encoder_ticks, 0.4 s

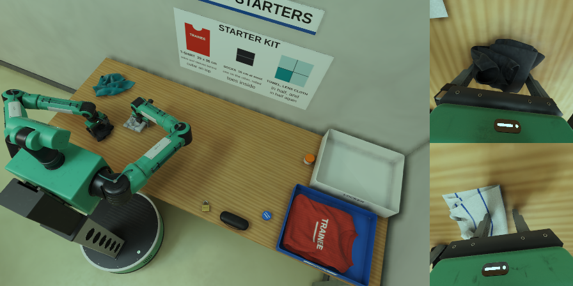R joints 80 16 -101 88 81 -73 73, 576 10 834, 1 6 -100, 1 -100 -6, 50. L joints 65 56 -90 125 66 -81 -33, 431 235 834, 1 0 -100, -97 23 -1, 110. Torso joints 647. Base. Camera -120 -740 2303, 45 17 -88, 40 -92 3
2958,2232,899,3049,2971,1223,2879,50,2792,2689,1023,3470,2803,1127,1678,110,647,0,0,2048

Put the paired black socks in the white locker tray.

2954,2229,902,3045,2973,1228,2878,36,2791,2687,1022,3467,2808,1126,1676,93,647,0,0,2048
